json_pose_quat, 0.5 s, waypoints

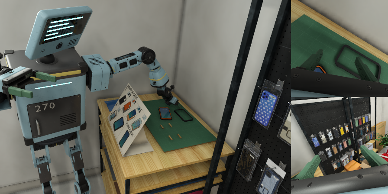R 451 -103 567, 74 67 -7, 67 -74 -3, 110. L 77 865 64, -5 70 -72, 99 12 5, 88. Base. Camera 1180 -206 884, -73 52 -45, 55 83 6
{"right": {"position": [0.451, -0.103, 0.567], "rotation": [0.256, -0.686, -0.252, -0.633], "gripper": 0.110}, "left": {"position": [0.077, 0.865, 0.064], "rotation": [0.267, -0.607, -0.699, -0.267], "gripper": 0.088}, "base": [0.000, 0.000, 0.000]}

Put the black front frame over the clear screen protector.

{"left": {"position": [0.080, 0.895, 0.058], "rotation": [0.267, -0.698, -0.579, -0.326]}}
